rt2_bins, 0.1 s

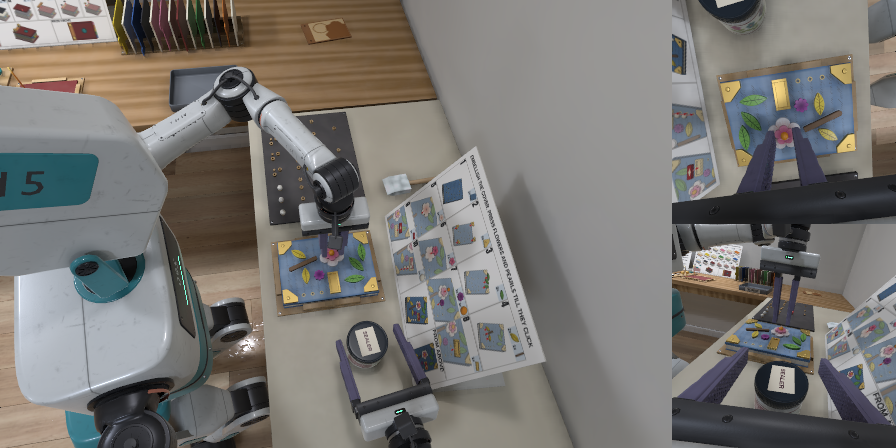R 438 -186 96, 7 95 -31, 100 -7 0, 105. L 442 29 73, 0 -1 -100, -98 20 0, 25. Base. Camera 284 -343 898, 20 45 -87, 94 -35 3

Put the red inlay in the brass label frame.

0 128 128 128 128 128 128 47 133 148 128 128 128 128 205 128 128 128
